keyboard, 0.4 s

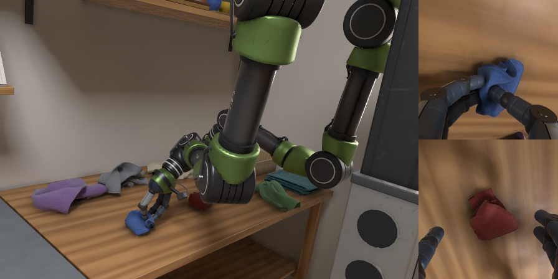R 56 433 1243, 0 100 0, 64 0 -77, 116, tips 0 -67 145, 12 67 147, -12 67 147. L -113 492 1009, -29 96 1, -57 -17 -80, 3, tips 0 8 142, 12 -11 145, -12 -12 145. Base. Camera 533, 3 23 97, 99 -13 0

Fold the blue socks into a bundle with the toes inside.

R> x1 L> d2 r2 w5 i3 e1 l4 z24 thumb 0 11 2 index 0 -9 1 middle 0 -9 1
